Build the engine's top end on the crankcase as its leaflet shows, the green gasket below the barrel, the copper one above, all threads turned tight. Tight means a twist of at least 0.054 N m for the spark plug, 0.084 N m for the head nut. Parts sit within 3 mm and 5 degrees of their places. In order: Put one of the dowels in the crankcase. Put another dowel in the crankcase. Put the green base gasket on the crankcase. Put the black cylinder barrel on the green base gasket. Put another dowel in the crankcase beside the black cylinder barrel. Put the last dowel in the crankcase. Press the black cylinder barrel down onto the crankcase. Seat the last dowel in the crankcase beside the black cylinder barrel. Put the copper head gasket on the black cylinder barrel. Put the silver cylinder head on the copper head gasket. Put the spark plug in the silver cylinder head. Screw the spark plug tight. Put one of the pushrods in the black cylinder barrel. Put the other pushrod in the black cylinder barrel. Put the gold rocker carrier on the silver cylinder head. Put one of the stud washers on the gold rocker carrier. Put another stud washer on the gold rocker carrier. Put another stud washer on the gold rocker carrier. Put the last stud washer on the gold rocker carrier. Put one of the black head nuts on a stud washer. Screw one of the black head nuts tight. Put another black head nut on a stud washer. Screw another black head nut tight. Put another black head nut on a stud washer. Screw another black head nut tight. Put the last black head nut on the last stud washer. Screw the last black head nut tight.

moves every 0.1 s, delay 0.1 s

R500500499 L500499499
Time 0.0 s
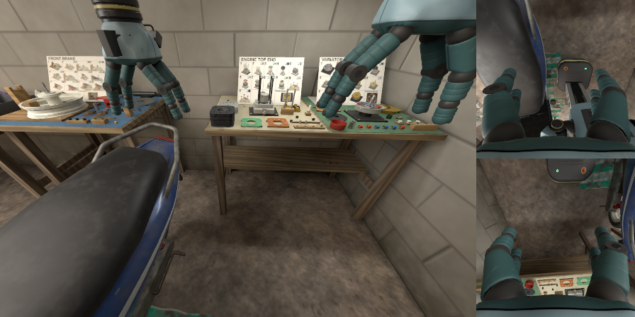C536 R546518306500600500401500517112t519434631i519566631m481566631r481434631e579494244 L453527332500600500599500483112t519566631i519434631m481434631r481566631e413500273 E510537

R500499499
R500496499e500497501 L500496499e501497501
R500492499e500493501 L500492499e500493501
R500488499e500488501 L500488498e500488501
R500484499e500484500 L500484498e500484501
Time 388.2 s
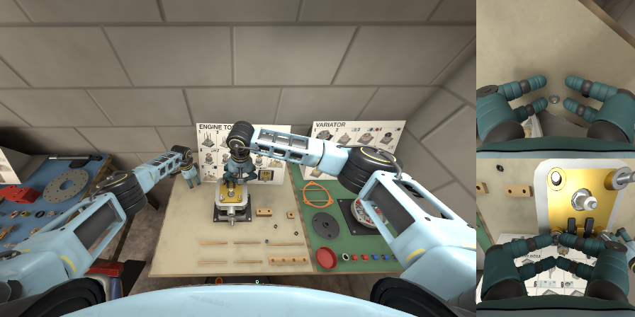C551 R500632331500600500400500499006t519489609i519511610m481507608r481493608e570573301 L438682358500600499449501586022t519519609i519481609m481481609r481519609e427589293 E500552

hold
hold
Lt500496501i500505501m500504501r500496501
Lt500496501i500504501m500504501r500496501
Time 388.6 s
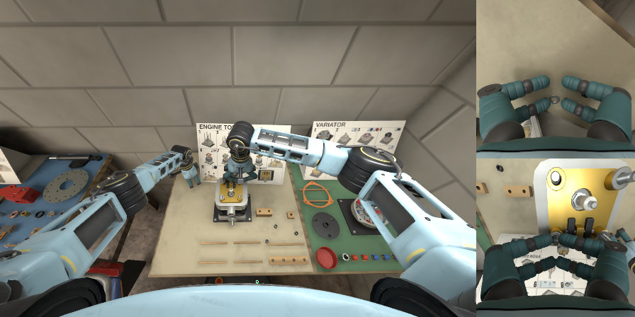C551 R500632331500600500400500499006t519489609i519511610m481507608r481493608e570573300 L438682358500600499449500586013t519515608i519485608m481485608r481515608e427589293 E500552

Lt500496501i500504501m500504501r500496501
L500502497t500495500i500505500m500505500r500496500
Lt500495500i500505500m500505500r500495500
Lt500495500i500505500r500500501
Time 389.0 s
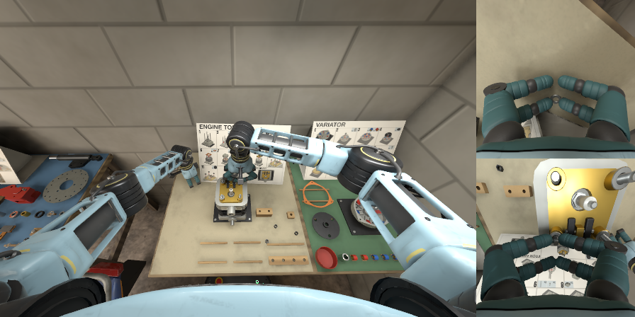C551 R500632331500600500400500499006t519489609i519511610m481507608r481493608e570573301 L438682358500600500449500586003t519509609i519490609m481488609r481512609e427589293 E500552

Ri500494496r500502499 Lt500495500i500505500m500500501
Rt500502499 Lt500500499i500501499m500502499r500498499
Ri500493495m500498499r500502498 Lt500499498i500503497m500504497r500495497
Rr500502498 Lt500500498
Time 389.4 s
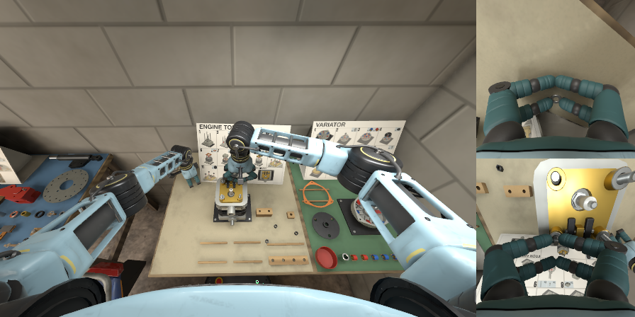C551 R500632331500600500400500499006t519489609i519511610m481507608r481494608e570573301 L438682358500600500449500586000t519506609i519493609m481489609r481513609e427589293 E500552

R501500499 L500502497t500498499m500505498r500495498
Li500503498r500495498
Rt500503499
hold
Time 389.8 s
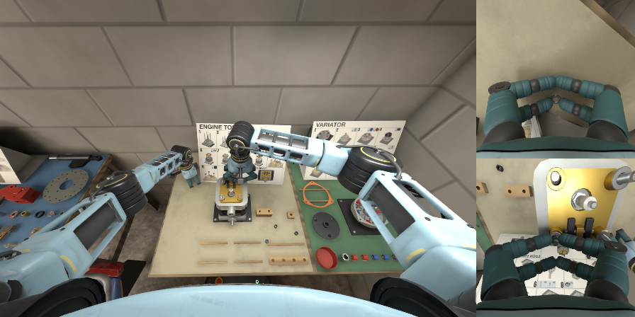C551 R500632331500600500400500499006t519488609i519511610m481507608r481494608e570573300 L438682358500600500449500586000t519506608i519494608m481488608r481512608e427589292 E500552

Rt500501499i500497497m500499499r500501499 L500499497
Rt500500499i500499500m500501500r500500501 L500494497
R501495499t500498500i500502500m500502500r500498500 L500489497
R501486499t500495500i500505500m500504500r500496500 L500484497
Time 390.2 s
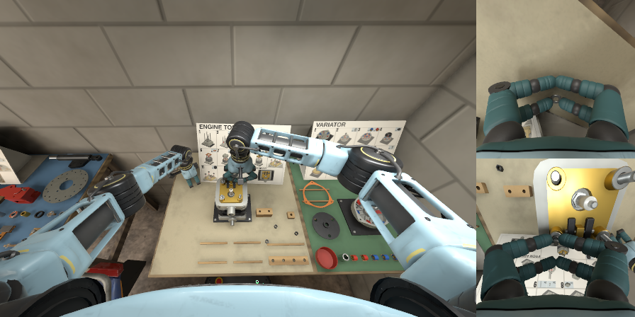C551 R500632331500600500400500499007t519488609i519511610m481507608r481493608e570573300 L438681358500600500449500586000t519506608i519494608m481489609r481512609e426589292 E500552

R502478498501498500500i500506500m500507500r500492500 L501475497
R504473495501494500500t500497500m500507501 L504465495
R507478491501486501500i500502500r500494501 L509452491
R513488486501476501500i500500499m500503501 L515441485
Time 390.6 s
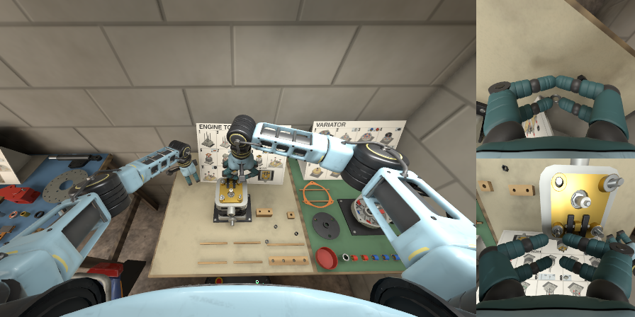C551 R500625330500600501400500495017t519484609i519517610m481514608r481487608e571571300 L439673357500600500449500586000t519506608i519494608m481489610r481512609e418587291 E500552

R518498482501468502500 L521432480t500499500i500501500m500504498r500497499
R521504480502463502500 L524428477
R522506479502461502500m500501500 L526425477m500503498
R522507478502460502500 L526425477r500497498
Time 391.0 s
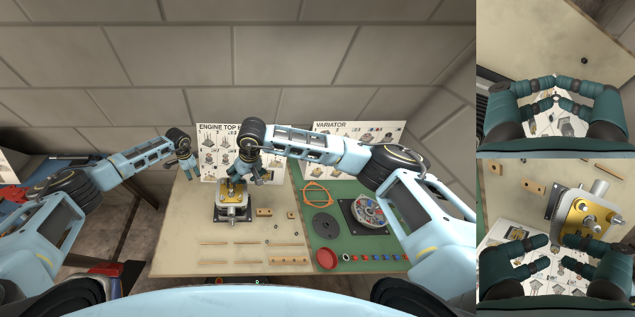C551 R506624325497600503408498460016t519484609i519516609m481515609r481485609e579569299 L445651351500600501449499586000t519506609i519493609m481490609r481512609e406580288 E500552

R522506478502460502500 L528426475i500502499
R521506478502460502500 L530428473
R521506479502461502500 L536437468
R521506479501461502500 L545452460
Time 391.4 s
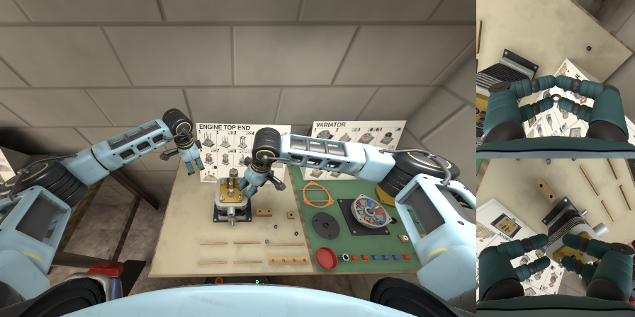C551 R512626318493600503436498423016t519484609i519516609m481516609r481484609e588569295 L454627344500600501449499586000t519506609i519493609m481489609r481512609e400573289 E500552

R521506479501461502500 L554470454
R522507479502460502500 L559485449
R522511479502460502500 L562496447
R521517479502460502500e521497483 L563502445e534510514
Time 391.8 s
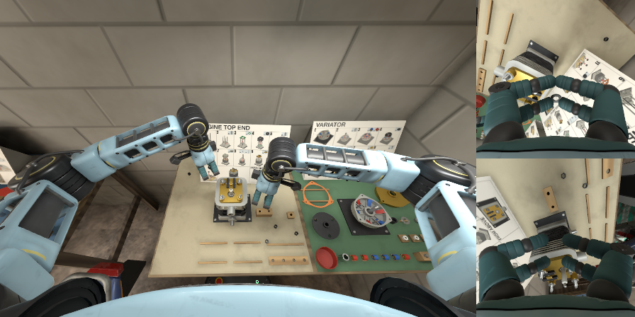C551 R519628312489599501476499403016t519484609i519516609m481516609r481484609e597569289 L471618329500600501449499586000t519506609i519493609m481489609r481512609e404572292 E500552

R521527479501460502500 L560507447
R521539479500460502500 L555511451
R521549479499460502500 L543516462
R520556479499460502500 L526521476500500499500
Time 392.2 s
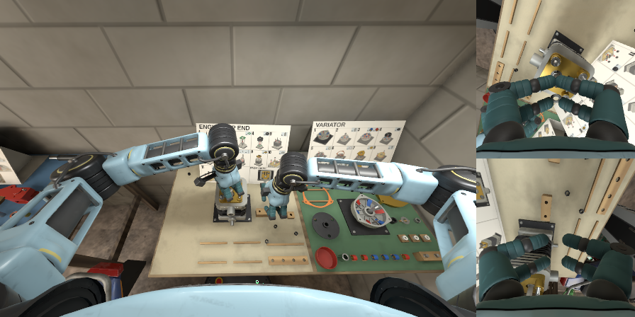C551 R526638305487599497521500402016t519484609i519516609m481516609r481484609e603569283 L491620313499600500449500586000t519506609i519493609m481489609r481512609e416576296 E500552

R519556479499462502500 L512521488t500500499i500501498
R518554480499465502500
R515546483500470502500 Li500501499
R512536487500476502500 Lt500499499i500502499
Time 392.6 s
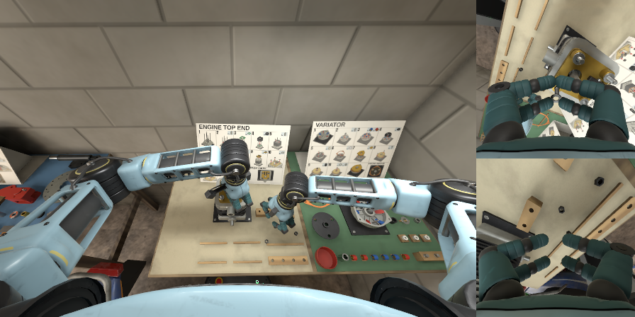C551 R532657299488599489560499420016t519484609i519516609m481516609r481484609e605574279 L495626309500600500449500586000t519507608i519493608m481489609r481512609e421579296 E500552

R508524491500483501500
R505513495
L499500499t500499500
hold
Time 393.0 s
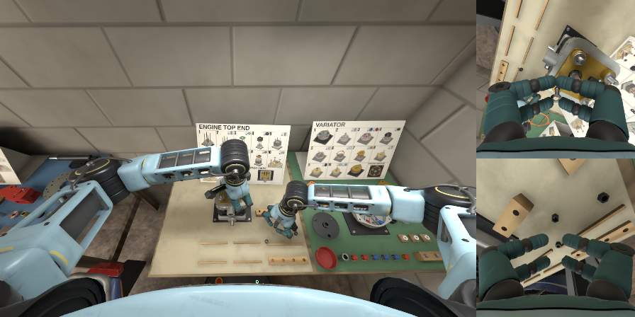C551 R535665296488598487574500432016t519484609i519516609m481516609r481484609e605576278 L495627309500600500449500586000t519507608i519493608m481489609r481512609e420579296 E500552

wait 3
R499499499
R498499499
hold
R498499499
hold
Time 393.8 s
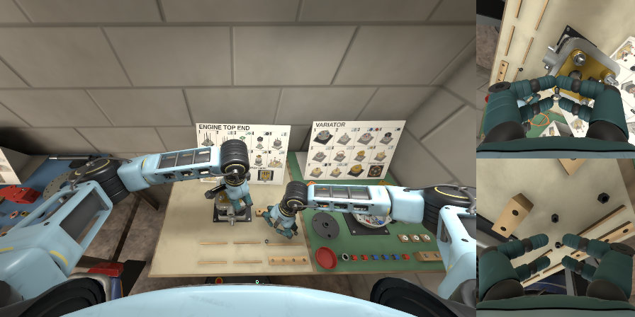C551 R535665296489598487574500433016t519484609i519516609m481516609r481484609e605577278 L495627309500600500449500586000t519507609i519493608m481489609r481512609e420579296 E500552

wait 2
L500500500
L500501500
L500502500
hold
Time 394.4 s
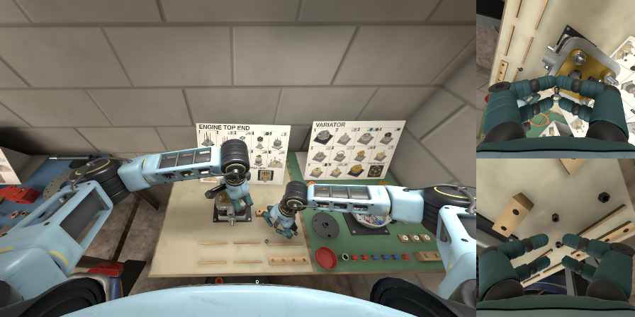C551 R535665296489598487574500433016t519484609i519516609m481516609r481484609e605577278 L495627309500600500449500586000t519507609i519493608m481489609r481512609e421579296 E500552

L499502499
L499502499
L499504499
L499505499
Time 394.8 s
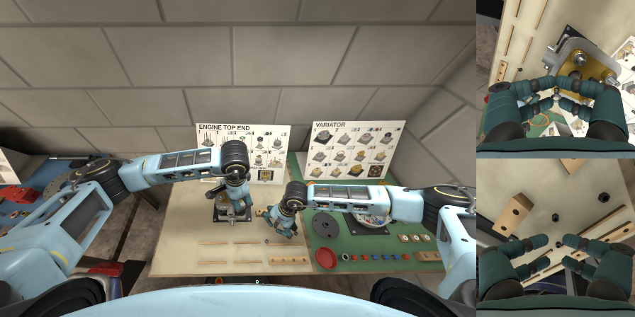C551 R535665296489598487574500433016t519484609i519516609m481516609r481484609e605577278 L495628309500600500449500586000t519507609i519493608m481489609r481512609e421580296 E500552

L499507499
L499507499
L499507499
L500507499
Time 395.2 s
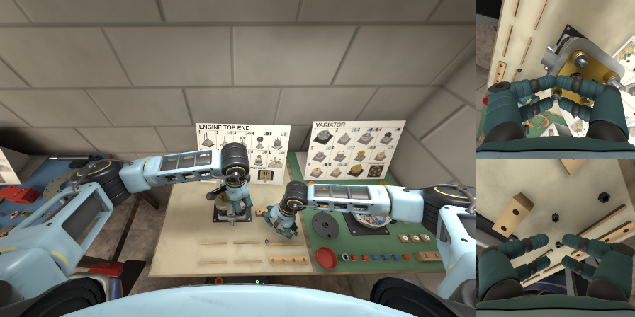C551 R535665296489598487574500433016t519484609i519516609m481516609r481484609e605577278 L495630309500600500449500586000t519507609i519493608m481489609r481512609e421580296 E500552

hold
hold
hold
hold
Rt500498503i500502503m500502503r500498503
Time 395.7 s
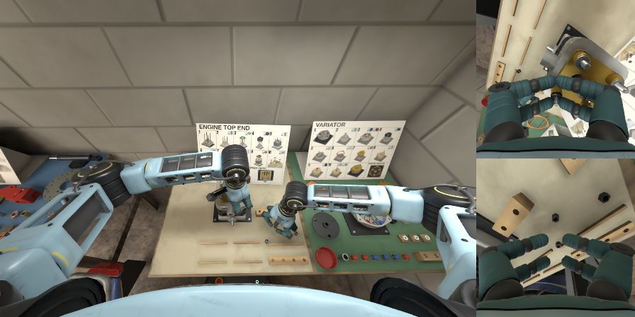C551 R535665296489598487574500433016t519484609i519516609m481516609r481484609e605577278 L496632309500600500449500586000t519507609i519493608m481489609r481512609e421581295 E500552

Rt500488513i500512513m500512513r500488513
Rt500472521i500530522m500530522r500469522
Rt500460519i500543520m500543520r500457520
Rt500462509i500539511m500539511r500461511
Rt500476502i500524503m500523503r500476503
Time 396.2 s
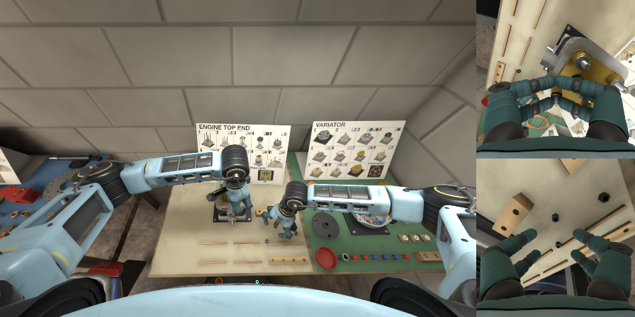C551 R535665296489598487574500433065t519459629i519539629m481539629r481461629e605577278 L496632309500600500449500586000t519507609i519493608m481489609r481512609e421581295 E500552

Rt500489499i500513499m500513499r500487499
hold
hold
R499490499t500512500i500489500m500489500r500511500 Lt500500499i500501499m500502498
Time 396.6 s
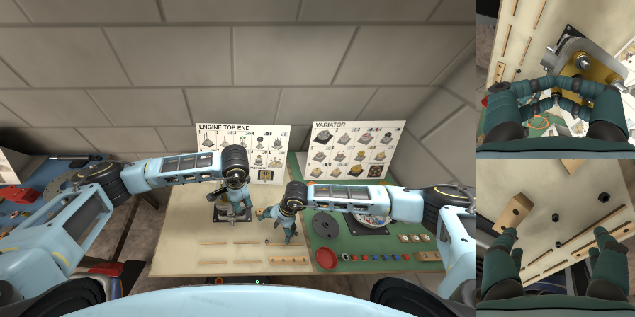C551 R535665296489598487574500433112t519435631i519565631m481565631r481435631e605577278 L496632309500600500449500586000t519507609i519493608m481489609r481512609e421581295 E500552

R499479499i500488500m500488500e505489501 L499498499t500504500i500497500m500499499r500500499
R500464499t500511500r500511500e508483500 L499492499t500508501i500492501m500496500r500503500
R500459499t500510499i500490499m500491499r500510499e509482499 L498483499t500509501i500491501m500495500r500504500
R499481499t500511499i500490499m500490499r500510499e504492500 L495476499
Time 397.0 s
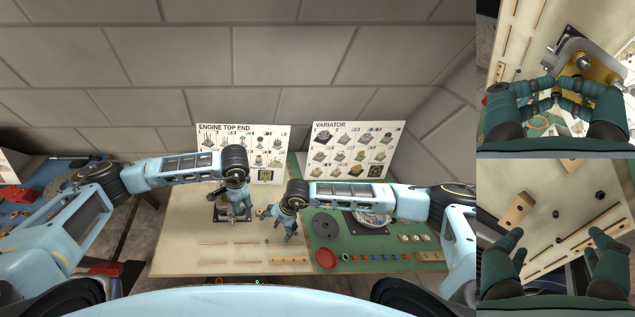C551 R535659296488599487574500433093t519446631i519555632m481555632r481445632e606574278 L495631309500600500449500586003t519510609i519491608m481489609r481512609e421581295 E500552

R499510500t500511500i500489500m500489500r500511500e496504503 L488473498m500497500
R498534500t500513500i500488500m500489500r500512500 L471480499
R499542499t500513500i500488500m500488500r500512500 L453490499
R498537499t500512500i500488500m500488500r500512500 L438498499
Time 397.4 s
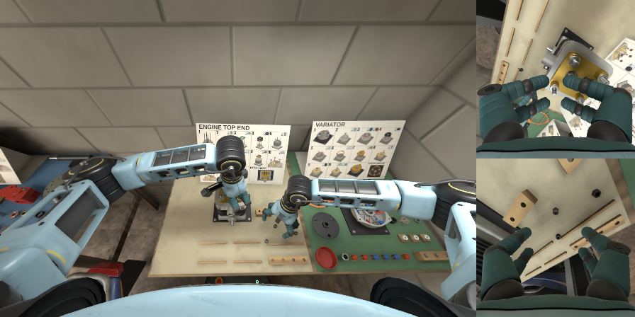C551 R535658296489598487574500433070t519459631i519544631m481545631r481456631e606573279 L492623309500600500449500586016t519516609i519484609m481484609r481516609e417578296 E500552

R499529498t500512500i500488500m500488500r500512500 L430502498
R499517498t500512500i500488500m500488500r500512500 L427503497
Rt500511500i500488500m500488500r500512500 L429503497
Rt500505500i500488500m500488500r500511500 L434503497
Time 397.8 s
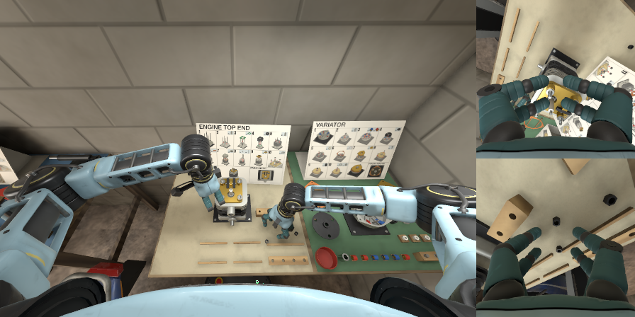C551 R535669296489598487574499433041t519474631i519531631m481531631r481469631e603578279 L471623309501600501449500586016t519516609i519484609m481484609r481516609e398575286 E500552

Rt500504500i500494500m500494500r500506500 L442503498
Ri500495500m500494500r500505500 L454502499
Rt500504500i500496499m500496499r500504499 L465501499
Rt500501500i500499500m500499500r500501500 L479500499
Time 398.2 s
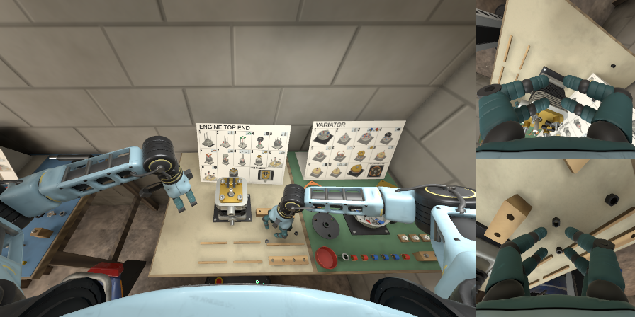C551 R535670296489598487574500433024t519481631i519521631m481522631r481479631e603578279 L452624309501600500449500586016t519516609i519484609m481484609r481516609e384570273 E500552

Rt500499500i500499500m500499500r500501500
hold
Rt500499500
hold
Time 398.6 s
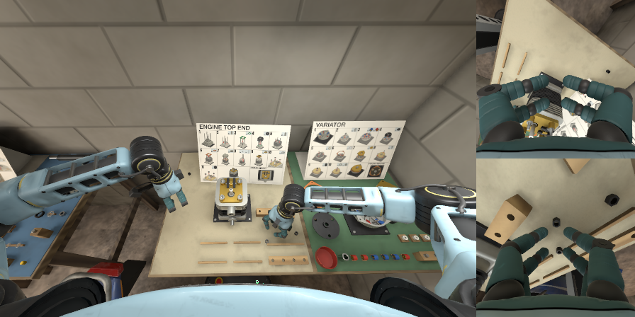C551 R535670296489598487574500433022t519481631i519519631m481519631r481481631e603578279 L446624309500600500449500586016t519516609i519484609m481484609r481516609e381568269 E500552

hold
R501506499
R502512499500501500500
R502516499
R501516499
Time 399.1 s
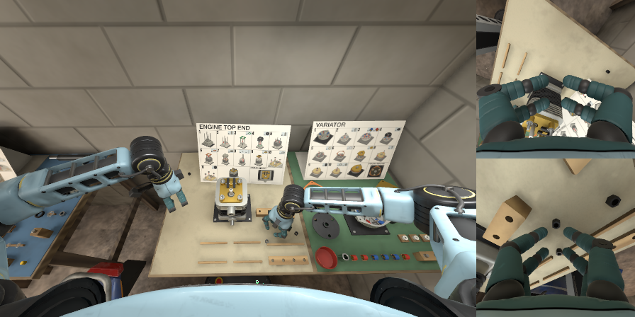C551 R535671296489598487574500432022t519481631i519519631m481519631r481481631e603579279 L446624309500600500449500586016t519516609i519484609m481484609r481516609e381568269 E500552

R500511499
hold
hold
Rt500505500i500495500m500495500r500505500
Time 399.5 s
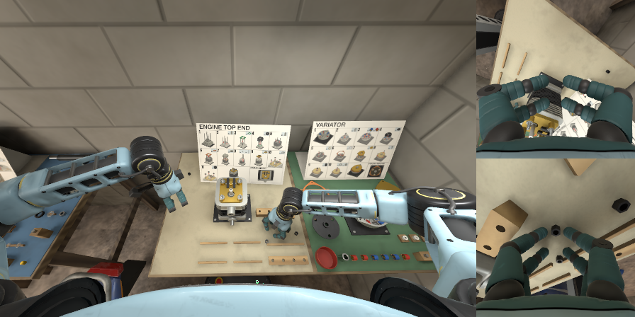C551 R535676296489598487573499432022t519481631i519519631m481519631r481481631e602581279 L446624309500600500449500586016t519516609i519484609m481484609r481516609e381568269 E500552

hold
Ri500495500m500495500r500505500
Rt500505500i500494500m500495500r500505500
Rt500505500m500495500r500505500
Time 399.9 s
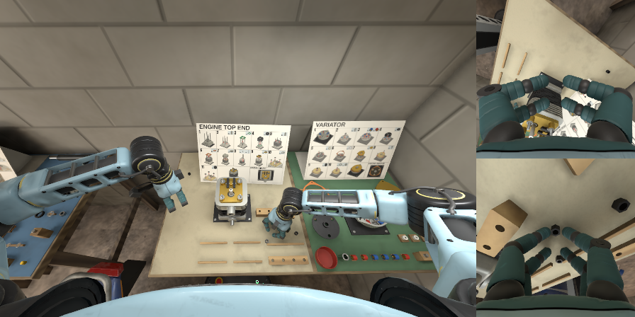C551 R535676296489599487573499432015t519486631i519517632m481515631r481486631e602581279 L446624309500600500449500586016t519516609i519484609m481484609r481516609e381568269 E500552

Ri500493499 L500500499
Rt500501499i500495498m500497499r500502499
Rt500504498i500490496m500494497r500506497
Rt500507497i500485494m500489495r500511495
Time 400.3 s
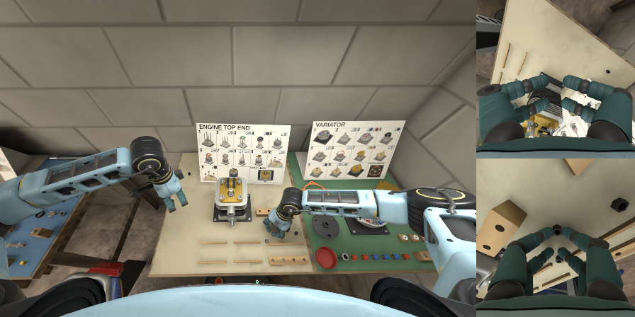C551 R535675297489599487573499432011t519489631i519516632m481510631r481490631e602581279 L446624309500600500449500586016t519516609i519484609m481484609r481516609e381568270 E500552

Rt500508497i500485494m500489495r500511495
Rt500507497i500488496m500493497r500507497
Rt500504499i500493498m500498500r500502500
Rt500503499i500494498m500499500r500501500
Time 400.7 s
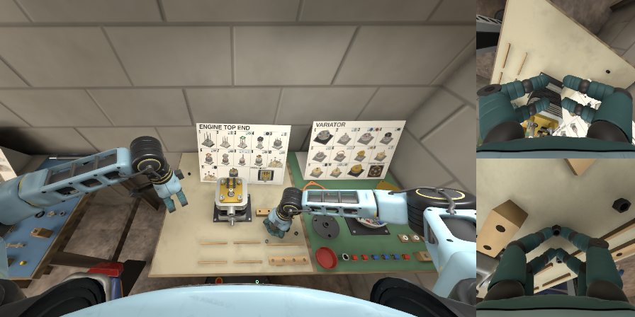C551 R535676296489599487573499432008t519490630i519514631m481506629r481494629e602581279 L446624309500600500449500586016t519516609i519484609m481484609r481516609e381568269 E500552

Rm500499500
Rr500501499
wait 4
R501501499
hold
hold
R501488499t500505498i500493498m500497499r500504499
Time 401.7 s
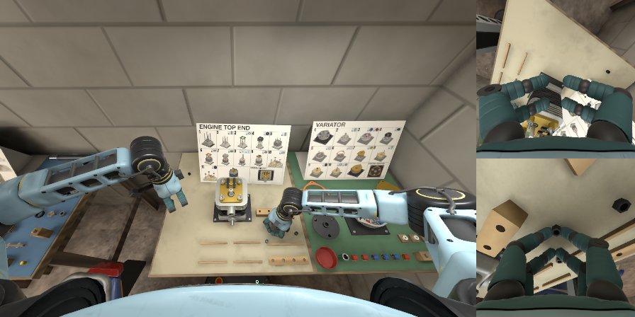C551 R535676297489599487573500432009t519489631i519514631m481507630r481493629e602581279 L446624309500600500449500586016t519516609i519484609m481484609r481516609e381568269 E500552

R501474499500499501500t500506497i500491497m500495497r500505498
R502455501500493501500t500505498i500493498m500497499r500503499
R503442504500486500500t500506498i500491497m500496498r500504498
R502431508500477500500t500506498i500489496m500495498r500506498e509467507
